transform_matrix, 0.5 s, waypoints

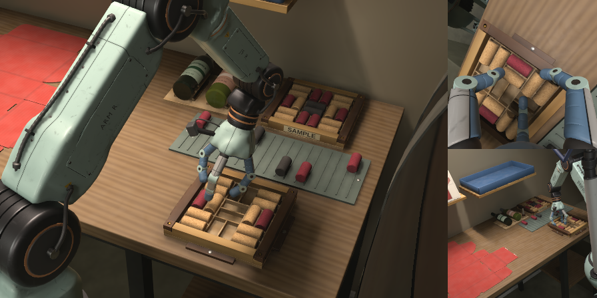R 392 -174 44, -31 23 -92, 94 -9 -34, 66, tips 0 -42 146, 34 22 146, -34 22 146. Base. Camera -543 -395 915, 76 17 -62, 24 -97 3
matrix: 0.161 0.935 -0.315 0.392 0.969 -0.090 0.229 -0.174 0.186 -0.342 -0.921 0.044; gripper: 0.066; thumb: 0.000 -0.042 0.146; index: 0.034 0.022 0.146; middle: -0.034 0.022 0.146
base: 0.000 0.000 0.000

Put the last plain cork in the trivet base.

matrix: 0.088 0.933 -0.348 0.392 0.980 -0.018 0.199 -0.174 0.180 -0.358 -0.916 0.052; gripper: 0.068; index: 0.037 0.021 0.147; middle: -0.036 0.022 0.146
